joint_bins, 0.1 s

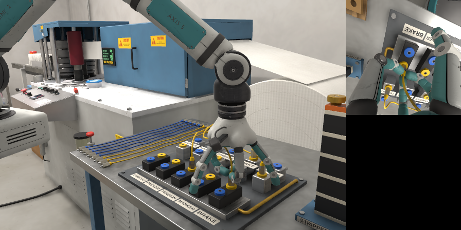R joints 67 42 89 0 48 -104, 297 -548 872, 1 -1 -100, 79 61 0, 9, tips 0 -12 128, 92 -30 143, 8 9 128, -9 11 131, -92 -30 144. Torso joints 654. Base. Camera -289 -756 1189, 82 50 -26, 51 -86 -3

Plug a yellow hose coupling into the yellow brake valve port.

128 126 128 128 129 128 0 128 128 128 128 128 128 128 128 128 128 128 128 129 128 128 128 128 128 128
